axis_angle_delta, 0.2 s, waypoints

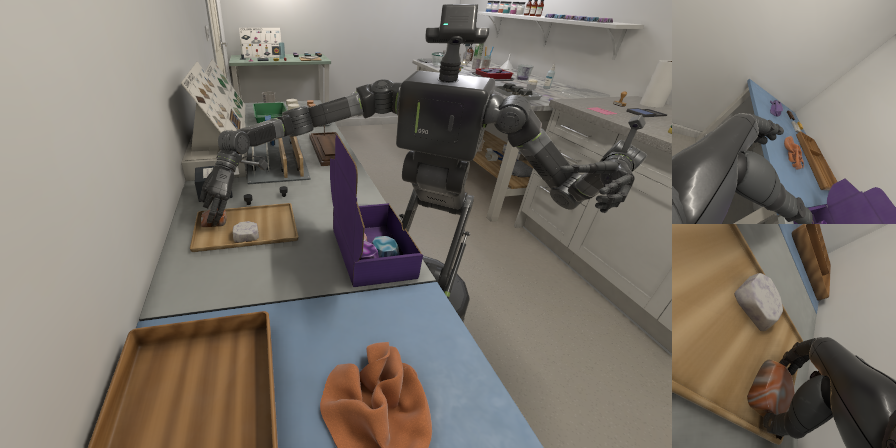R 691 -475 29, 28 -34 -90, 80 60 2, 60, tips 14 9 124, 24 84 125, 6 83 125, -10 40 64, -21 39 58. L 439 417 249, 60 -79 -6, -80 -61 2, 96, tips 15 12 123, 21 -106 124, 4 -106 125, -13 -107 122, -28 -104 102. Base. Camera 1331 270 590, -74 -39 -54, -47 88 1

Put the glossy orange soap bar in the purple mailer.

right position: 0.0 0.0 0.1; rotation: -0.06 0.98 0.18 0.3; gripper: 4.4; thumb: 0.2 2.0 -0.2; index: -0.1 -1.2 0.0; middle: 0.0 -1.0 -0.1; ring: 0.0 0.0 -0.3; little: 0.1 0.1 -0.3
left position: 0.0 0.0 0.0
base: 0.0 0.0 0.0
